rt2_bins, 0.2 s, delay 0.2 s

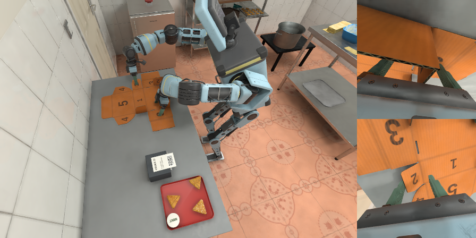R 667 -153 57, -3 21 -98, -14 97 22, 60. L 523 88 18, 38 6 -92, -16 99 0, 107. Base. Camera 476 850 911, -7 -59 -81, -99 12 -1

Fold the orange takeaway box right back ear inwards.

0 128 128 120 135 128 128 115 128 128 128 128 128 128 8 128 128 128
